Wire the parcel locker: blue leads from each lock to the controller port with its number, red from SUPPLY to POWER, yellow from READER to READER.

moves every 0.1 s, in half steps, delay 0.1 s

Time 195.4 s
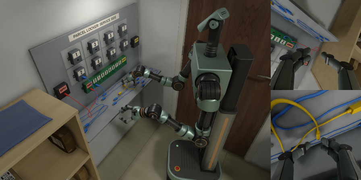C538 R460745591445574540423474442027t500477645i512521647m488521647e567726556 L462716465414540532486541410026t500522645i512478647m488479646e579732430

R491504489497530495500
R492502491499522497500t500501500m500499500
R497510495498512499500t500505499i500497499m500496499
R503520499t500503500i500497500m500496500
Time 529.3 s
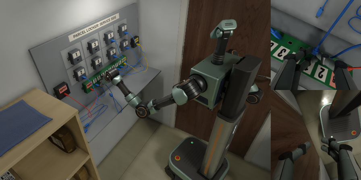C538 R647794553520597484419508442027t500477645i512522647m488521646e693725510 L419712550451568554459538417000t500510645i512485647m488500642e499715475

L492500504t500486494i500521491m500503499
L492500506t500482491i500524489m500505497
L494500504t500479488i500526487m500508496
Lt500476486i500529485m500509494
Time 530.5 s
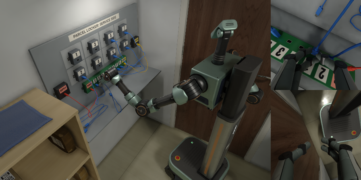C538 R647794553520597484419508442027t500477645i512522647m488521646e693725510 L417712551451568554459538417000t500508643i512485647m488504640e498714477

L482506515
L480508517t500470480i500532485
L481508513
L479510512
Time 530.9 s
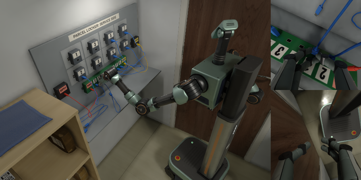C538 R647794553520597484419507442027t500477645i512522647m488521646e693725510 L416712552451568554460537417000t500508643i512485647m488504640e498713479

L480510515
hold
hold
L491504503t500484492i500518494m500506497
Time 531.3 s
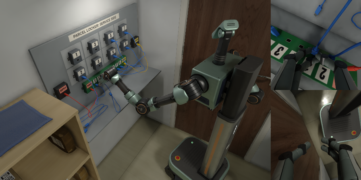C538 R648794553520597485419507442027t500477645i512522647m488521646e693725510 L416712552451569554460537416000t500507643i512484647m488504640e498712479

L499500496500500500500t500501500i500501500m500501500
L500500494t500502500i500499500m500499500
L501500496t500503500i500498500m500497500
L501500496t500503500i500497499m500496500
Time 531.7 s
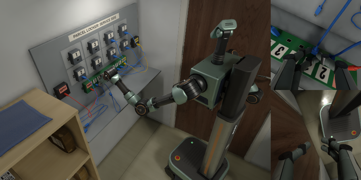C538 R647794554520597484419507442027t500477645i512522647m488521646e693725510 L416712552451569554459537416000t500509643i512482648m488503640e498713478

L501500496t500509501i500494499m500486503
L504498493t500514502i500493499m500482505
L511494491t500517502i500496499m500482505
L530484493t500517503i500501500m500484505
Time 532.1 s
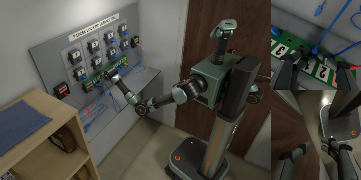C538 R647794554520597484419507442027t500477645i512522647m488521646e693725510 L417711551451568554460537416014t500515643i512476647m488491643e498713477

L550480502t500514502
L574490520t500506502m500495502
L589514537t500497501
L579550542497500501500t500494500
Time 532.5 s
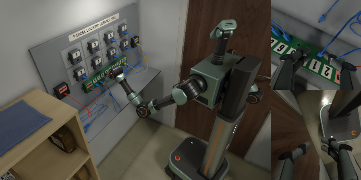C538 R647794553520597484419508442027t500477645i512522647m488521646e693725510 L428710553451568554460537416034t500530646i512478647m488479647e500717477

L556582535496500501500t500492499
L518600516490500505500
L490602499487502508500
L478590495489502507500
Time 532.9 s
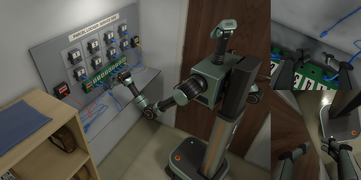C538 R647794554520597484419508442027t500477645i512522647m488521646e693725510 L436727558449570550459532415027t500523645i512478647m488478647e512727481

L479574500494500506500
L486550504
L492532506
L495518503
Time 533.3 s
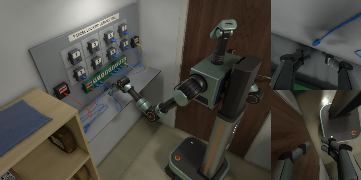C538 R647794553520597484419508442027t500477645i512522647m488521646e693725510 L432741559447570548457527414027t500522645i512478647m488478647e516731480

L497512501
L500506500
hold
hold
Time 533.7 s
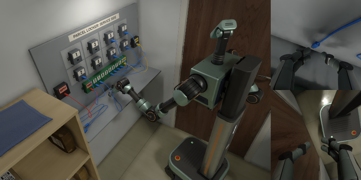C538 R647794553520597484419508442027t500477645i512522647m488521646e693725510 L431744559447570548457527414027t500522645i512478647m488478647e516731480

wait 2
L496506505502502501500
L491514510
L489520513500502500500
L490520511499502502500i500501500m500501500
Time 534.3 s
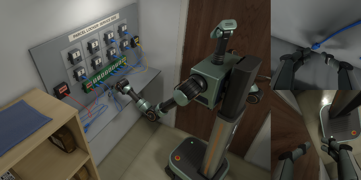C538 R647794553520597484419508442027t500477645i512522647m488521646e693725510 L430746561447570549457527414027t500522645i512478647m488478647e516731480

L496522507t500496499i500504499m500504499
L499522502t500497500i500504500m500504500
L503516499t500493498i500506498m500506498
L503512499t500482493i500515495m500515495
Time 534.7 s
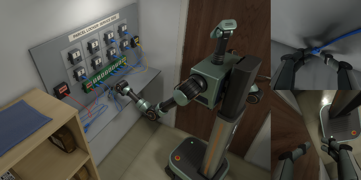C538 R647794553520597484419508442027t500477645i512522647m488521646e693725510 L429750562447569549456527414020t500519645i512481647m488481647e516731482

Lt500472486i500523490m500523490
L502506501t500478489i500519492m500518492
Lt500485492m500510496
Lt500481489i500527488m500507497
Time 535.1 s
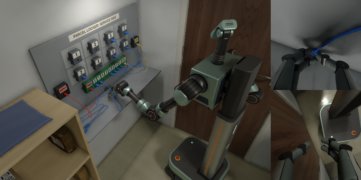C538 R647794553520597484419508442027t500477645i512522647m488521646e693725510 L429751562447569549456527415000t500508641i512484645m488500639e517731482

L502504501t500480487i500528486m500508496
L502496501t500477487i500531486m500510495
L502484501i500531485m500510495
L504470499
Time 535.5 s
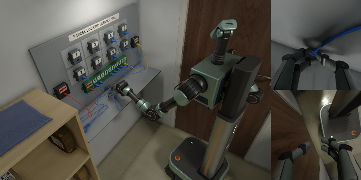C538 R647794553520597484419508442027t500477645i512522647m488521646e693725510 L429750562447569549456527414000t500507640i512483646m488501639e516731482

L508460496500500500500t500483491i500530485m500506497
L508472494t500488495i500526489m500502500
Lt500494498i500522491m500498502
Lt500495499i500520492m500497502
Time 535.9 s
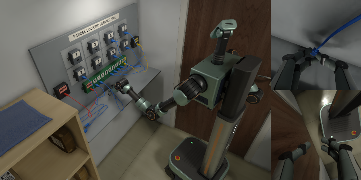C538 R647794553520597484419508442027t500477645i512522647m488521646e693725510 L430745562447570549456527414000t500508642i512484647m488501640e516730482

Li500519492
Lt500491496i500519492m500500501
hold
L503494497
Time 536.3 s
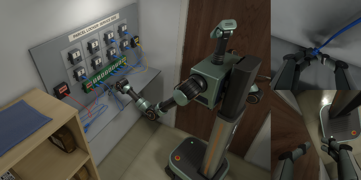C538 R647794553520597484419508442027t500477645i512522647m488521646e693725510 L430745562447570549456527414001t500510644i512485647m488499642e516730482

L516480489500498500500
L532466479502496501500
L546452462504492499500t500489495i500519492m500501499
L555444448506486500500
